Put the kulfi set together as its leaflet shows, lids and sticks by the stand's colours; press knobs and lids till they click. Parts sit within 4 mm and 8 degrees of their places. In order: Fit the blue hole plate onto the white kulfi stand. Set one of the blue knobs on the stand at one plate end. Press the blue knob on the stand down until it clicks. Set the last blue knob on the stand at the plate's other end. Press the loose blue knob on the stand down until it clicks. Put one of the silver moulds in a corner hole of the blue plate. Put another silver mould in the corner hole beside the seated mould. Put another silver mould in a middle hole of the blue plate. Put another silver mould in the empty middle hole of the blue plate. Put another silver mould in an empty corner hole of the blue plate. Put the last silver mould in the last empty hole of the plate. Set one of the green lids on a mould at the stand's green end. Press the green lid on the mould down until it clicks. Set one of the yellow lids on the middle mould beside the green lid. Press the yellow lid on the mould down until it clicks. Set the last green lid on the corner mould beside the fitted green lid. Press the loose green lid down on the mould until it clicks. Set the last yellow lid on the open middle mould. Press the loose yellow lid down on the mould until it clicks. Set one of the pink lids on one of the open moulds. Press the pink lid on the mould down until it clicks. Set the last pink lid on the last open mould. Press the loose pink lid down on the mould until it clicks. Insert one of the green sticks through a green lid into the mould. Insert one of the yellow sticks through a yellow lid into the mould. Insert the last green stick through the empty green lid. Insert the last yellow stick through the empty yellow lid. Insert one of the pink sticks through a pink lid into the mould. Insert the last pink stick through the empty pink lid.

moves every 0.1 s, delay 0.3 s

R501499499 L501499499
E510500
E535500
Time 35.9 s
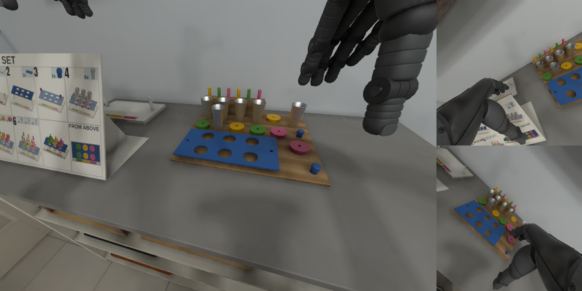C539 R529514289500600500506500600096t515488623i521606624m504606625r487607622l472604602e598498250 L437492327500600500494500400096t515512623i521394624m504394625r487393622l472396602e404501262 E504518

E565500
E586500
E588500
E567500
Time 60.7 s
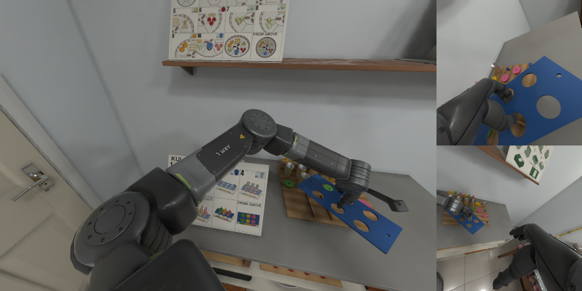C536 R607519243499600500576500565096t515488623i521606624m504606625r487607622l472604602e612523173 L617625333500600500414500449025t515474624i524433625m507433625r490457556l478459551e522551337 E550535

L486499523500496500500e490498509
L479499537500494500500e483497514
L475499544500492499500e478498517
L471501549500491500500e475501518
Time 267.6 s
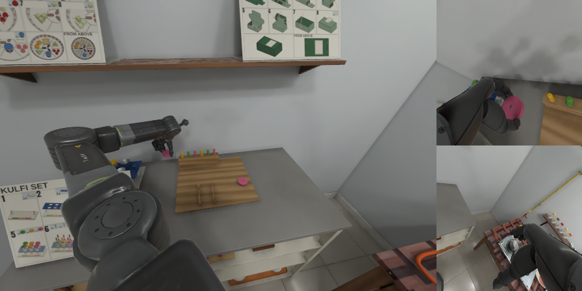C536 R608520243500600500576500565096t515488623i521606624m504606625r487607622l472604602e614523173 L426623406500600499582499443048t515486625i523423625m507423625r490457556l478458551e405558327 E550535

L443498501
L442498501e492503488
L443498501
L445500501
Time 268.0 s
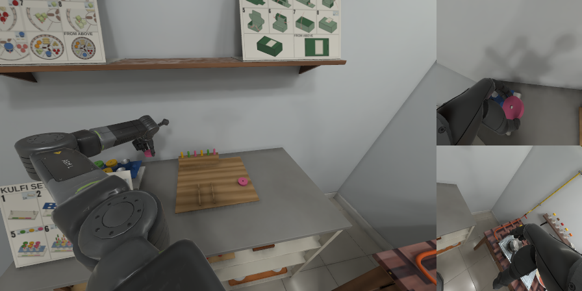C536 R608520243500600500576500565096t515488623i521606624m504606625r487607622l472604602e614523173 L402623407500600499582499443048t515486625i523423625m507423625r490457556l478458551e399557318 E550535

L450501501
L460504500
L474508500
L487510501
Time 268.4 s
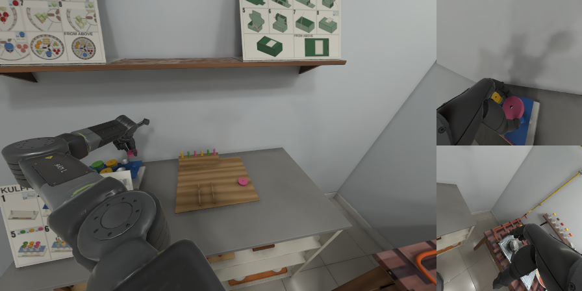C536 R608519243500600500576500565096t515488623i521606624m504606625r487607622l472604602e614523173 L379623407501600499582499443048t515486625i523423625m507423625r490457556l478458551e398558315 E550535

L496509501
L501506500
L502504499
L502502499
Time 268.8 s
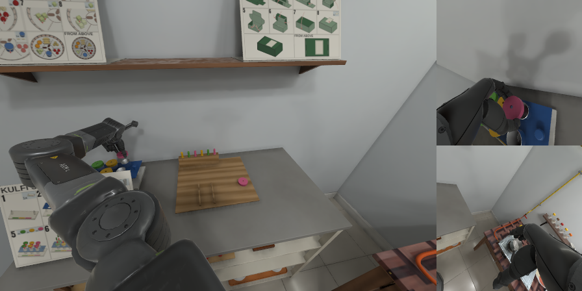C536 R608520243500600500576500565096t515488623i521606624m504606625r487607622l472604602e614523173 L366627407501600499582499443048t515486625i523423625m507423625r490457556l478458551e399560317 E550535

L501501500
L501500500
hold
hold
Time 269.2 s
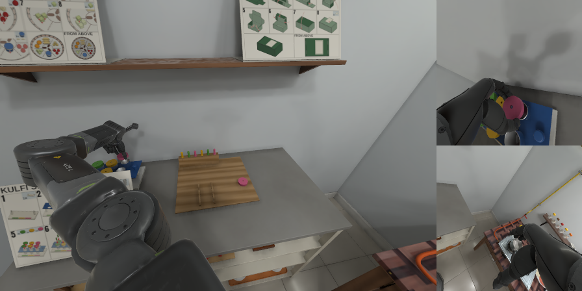C536 R608520243500600500576500565096t515488623i521606624m504606625r487607622l472604602e614523173 L366629407500600500582500443048t515486625i523423625m507423625r490457556l478458551e399560317 E550535

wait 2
L503498500
hold
L503499500
hold
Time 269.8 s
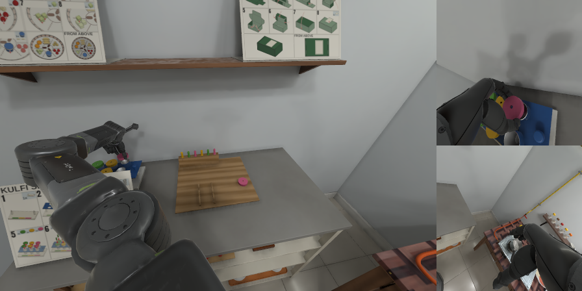C536 R608520243500600500576500565096t515488623i521606624m504606625r487607622l472604602e614523173 L366630407500600500582500443048t515486625i523423625m507423625r490457556l478458551e399560317 E550535

hold
hold
L502501499502500502500
L503504498504500505500
L504506497505500507500
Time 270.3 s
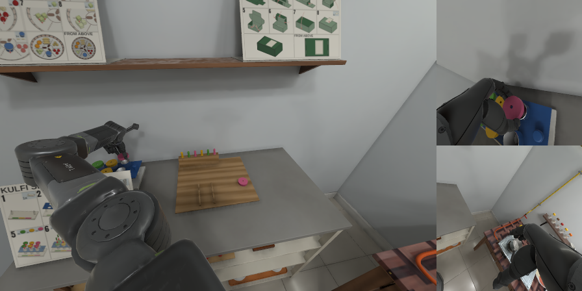C536 R608520243500600500576500565096t515488623i521606624m504606625r487607622l472604602e614523173 L366630407500600500582500443048t515486625i523423625m507423625r490457556l478458551e399560317 E550535

L504506497505500507500
L504507498505500507500
L504507498504500506500
L504506498504500506500
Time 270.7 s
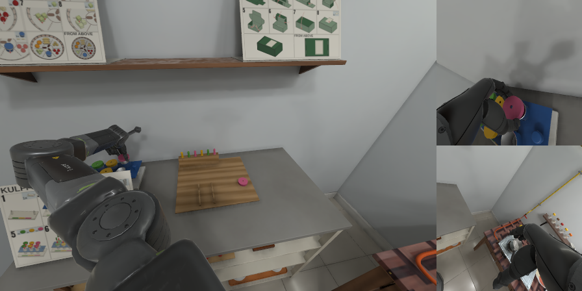C536 R608520243500600500576500565096t515488623i521606624m504606625r487607622l472604602e614523173 L367632406493600505582508444048t515486625i523423625m507423625r490457556l478458551e398560316 E550535

L503505498503500505500
L502504499502500503500
L502504500
L500502502
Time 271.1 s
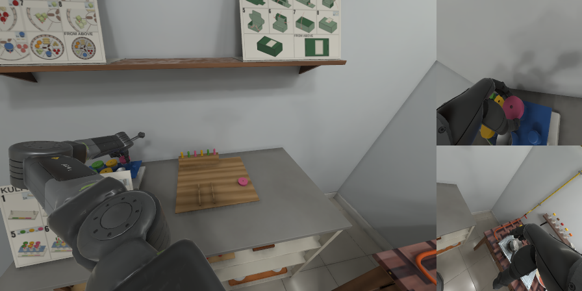C536 R608520243500600500576500565096t515488623i521606624m504606625r487607622l472604602e614523173 L367635406485598511581519444048t515486625i523423625m507423625r490457556l478458551e397560315 E550535

L498500503499500499500
L497500503497500495500
L497500502494500491500
L497501502492500489500
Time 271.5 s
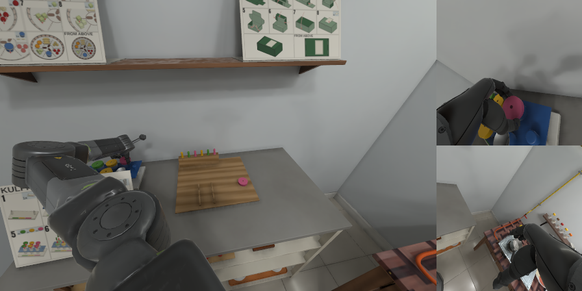C536 R608520243500600500576500565096t515488623i521606624m504606625r487607622l472604602e614523173 L367637406483598512581520445048t515486625i523423625m507423625r490457556l478458551e398560315 E550535

L498501502492500489500
L501502501495500493500
L502502498
L503501498
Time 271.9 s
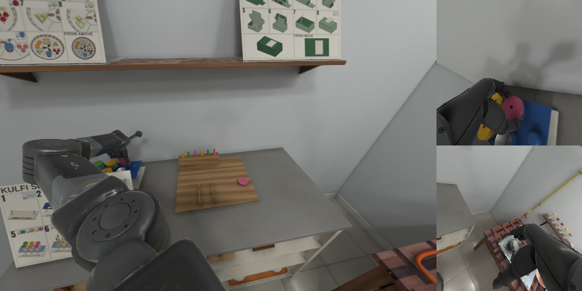C536 R608520243500600500576500565096t515488623i521606624m504606625r487607622l472604602e614523173 L365638407496600503582505444048t515486625i523423625m507423625r490457556l478458551e399561318 E550535

hold
hold
hold
hold
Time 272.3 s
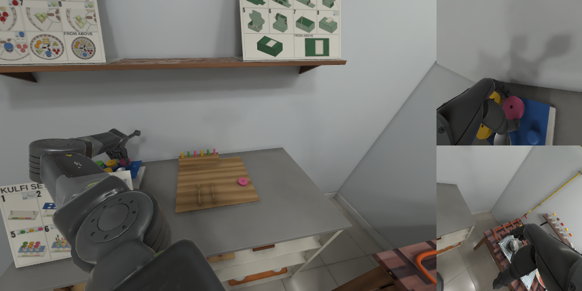C536 R608520243500600500576500565096t515488623i521606624m504606625r487607622l472604602e614523173 L366639407500600500583500444048t515486625i523423625m507423625r490457556l478458551e401561320 E550535

Lt500494500i500503500m500502500
Lt500501500i500501500m500501500
Li500499500m500499500
Lt500501500i500498500m500498500
